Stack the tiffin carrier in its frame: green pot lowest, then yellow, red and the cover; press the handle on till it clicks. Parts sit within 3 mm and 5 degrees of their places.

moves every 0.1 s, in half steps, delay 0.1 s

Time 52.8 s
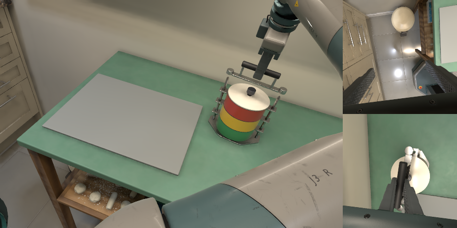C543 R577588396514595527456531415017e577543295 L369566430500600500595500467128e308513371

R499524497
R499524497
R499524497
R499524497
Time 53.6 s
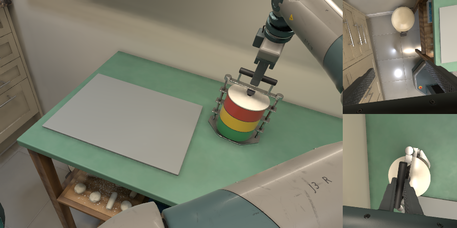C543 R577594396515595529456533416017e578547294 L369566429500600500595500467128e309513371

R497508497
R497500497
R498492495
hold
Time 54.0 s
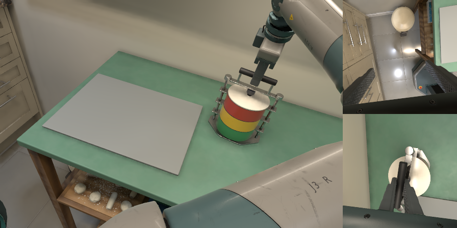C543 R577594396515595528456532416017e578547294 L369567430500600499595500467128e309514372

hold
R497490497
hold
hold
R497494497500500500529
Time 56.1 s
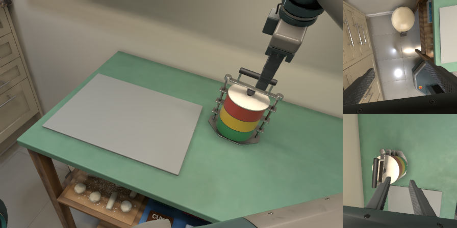C543 R566574368514595528456531416046e583540274 L369566430500600499595500467128e309514371

hold
hold
hold
hold
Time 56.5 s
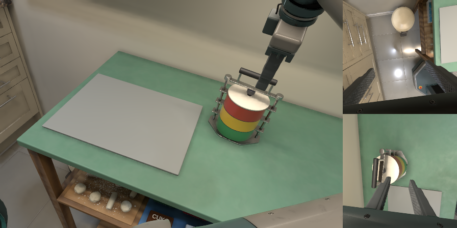C543 R566574368514595528456531416046e583540274 L369566430500600500595500467128e309514371

hold
hold
hold
hold
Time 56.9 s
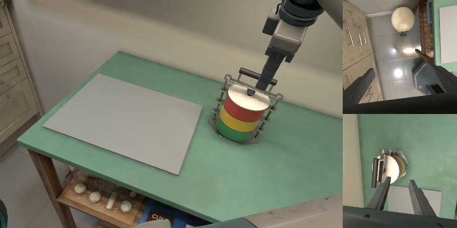C543 R566574368514595528456531416046e583540274 L369566430500600500595500467128e309514371

done
